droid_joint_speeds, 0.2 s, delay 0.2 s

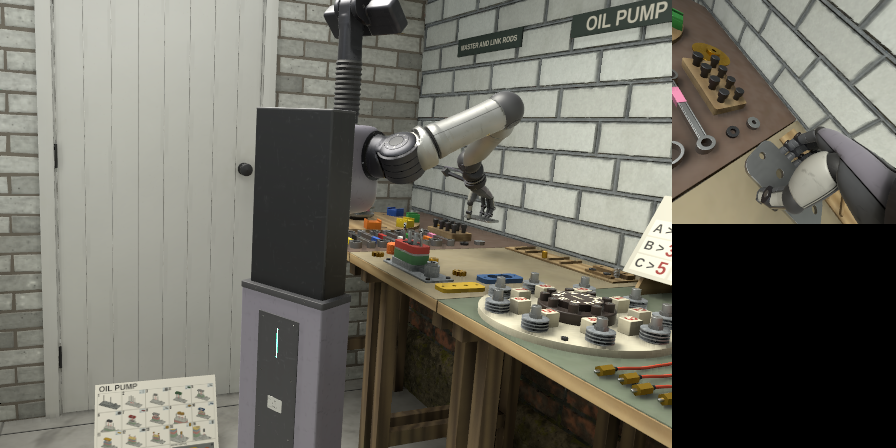R joints 129 39 37 107 -110 -43 96, 563 -139 965, 5 15 -99, 96 -28 1, 46, tips 12 10 105, 17 69 105, 3 69 105, -11 69 102. Torso joints 775. Base. Camera -1111 -886 1203, 78 60 -16, 62 -78 6

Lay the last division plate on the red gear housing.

[0.20, -0.17, 0.20, 0.43, 0.11, -0.27, 0.39, 0.62, 0.000, 0.000, 0.000, 0.000, 0.000, 0.000, 0.000, 0.000, 0.000, 0.000, 0.000, 0.000, 0.000, 0.000, 0.000, 0.00]
